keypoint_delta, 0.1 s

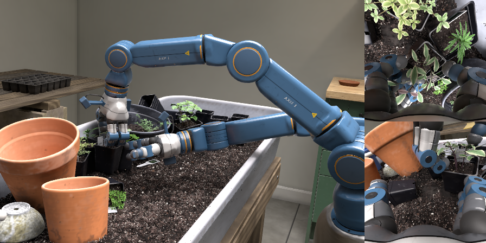R -101 357 1054, -95 18 -25, -20 27 94, 115, tips 0 -72 115, 15 70 117, -15 70 117. L -177 327 1100, -16 98 14, -50 -20 84, 50, tips 0 37 108, 15 -35 111, -15 -36 110. Camera 455, 1 25 97, 100 -6 0

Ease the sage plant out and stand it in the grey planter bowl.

R500500500t500500500i500500500m500500500 L498500501502502497503500497t500500500i498500499m502500500
